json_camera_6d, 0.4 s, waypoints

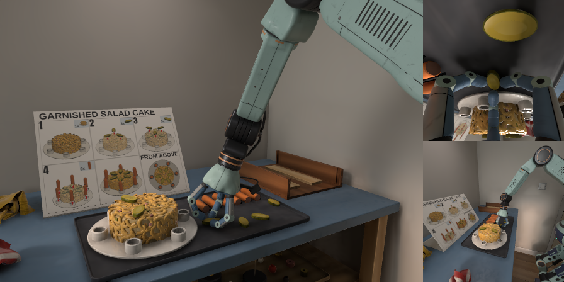R -10 201 770, -34 93 11, -29 1 -96, 22, tips 0 -21 132, 17 11 132, -14 8 130. Base. Camera 352, 1 -98 -19
{"arm": {"position": [-0.010, 0.201, 0.770], "rotation": [0.894, 0.362, -0.265, -0.288, 0.010, -0.958], "gripper": 0.022, "thumb": [0.000, -0.021, 0.132], "index": [0.017, 0.011, 0.132], "middle": [-0.014, 0.008, 0.130]}, "base": [0.000, 0.000, 0.000]}

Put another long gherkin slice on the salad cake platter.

{"arm": {"position": [-0.030, 0.147, 0.756], "rotation": [0.908, 0.354, -0.223, -0.241, 0.006, -0.971], "gripper": 0.019, "thumb": [0.000, -0.018, 0.132], "index": [0.015, 0.009, 0.130], "middle": [-0.014, 0.008, 0.130]}, "base": [0.000, 0.000, 0.000]}
